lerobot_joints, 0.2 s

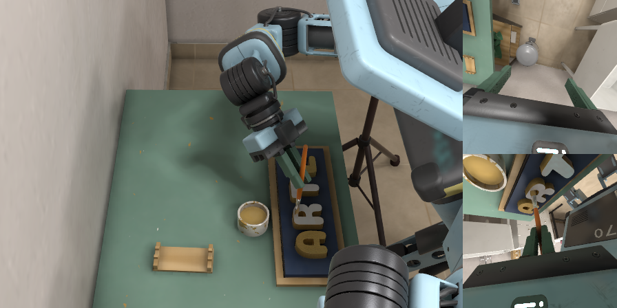R joints 108 29 -67 111 -61 81 127, 363 -3 133, -50 52 -70, -72 -70 0, 9. L joints 35 123 19 94 125 -105 14, 395 477 330, 0 0 -100, 0 100 0, 110. Torso joints 299. Base. Camera 525 749 1016, -3 -68 -73, -100 2 2
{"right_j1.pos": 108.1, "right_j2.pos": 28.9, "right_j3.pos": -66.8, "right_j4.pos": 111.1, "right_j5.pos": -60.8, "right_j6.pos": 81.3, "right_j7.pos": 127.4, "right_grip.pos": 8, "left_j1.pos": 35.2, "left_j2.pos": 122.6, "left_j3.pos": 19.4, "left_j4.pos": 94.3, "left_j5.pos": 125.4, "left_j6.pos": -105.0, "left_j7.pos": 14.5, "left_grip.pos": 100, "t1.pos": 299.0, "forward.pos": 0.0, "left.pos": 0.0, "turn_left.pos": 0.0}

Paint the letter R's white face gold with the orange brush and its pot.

{"right_j1.pos": 108.3, "right_j2.pos": 28.1, "right_j3.pos": -67.0, "right_j4.pos": 110.0, "right_j5.pos": -60.9, "right_j6.pos": 81.6, "right_j7.pos": 127.2, "right_grip.pos": 0, "left_j1.pos": 35.1, "left_j2.pos": 122.7, "left_j3.pos": 19.4, "left_j4.pos": 94.2, "left_j5.pos": 125.4, "left_j6.pos": -105.0, "left_j7.pos": 14.5, "left_grip.pos": 100, "t1.pos": 298.9, "forward.pos": -0.2, "left.pos": 0.2, "turn_left.pos": 0.0}
